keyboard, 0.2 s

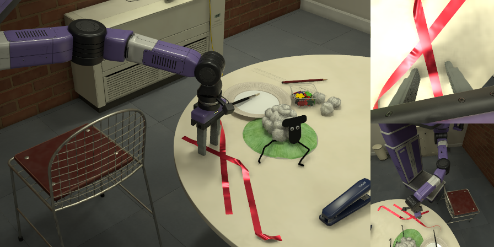R 64 932 1230, 0 100 0, -62 0 -79, 50. Camera 1684, 0 57 82, 100 0 0

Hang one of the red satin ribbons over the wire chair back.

> x40
